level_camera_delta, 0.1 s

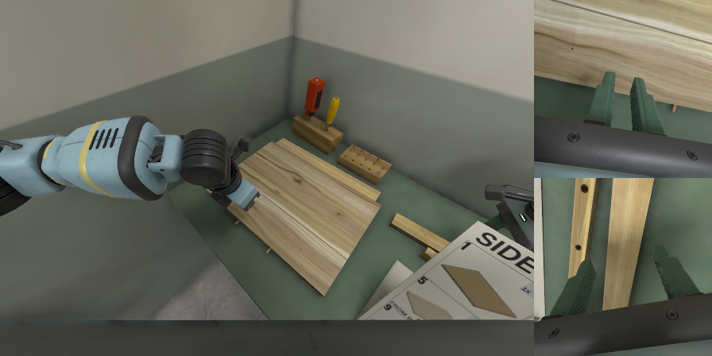R 492 431 161, -5 100 -6, 35 8 93, 63. L -52 414 274, 22 94 25, 75 0 -67, 18. Base. Head 0 50. Camera 515, 0 77 64, 100 0 0

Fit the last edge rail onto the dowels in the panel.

R513495491498519499500 L500500500 B500500500 E501500
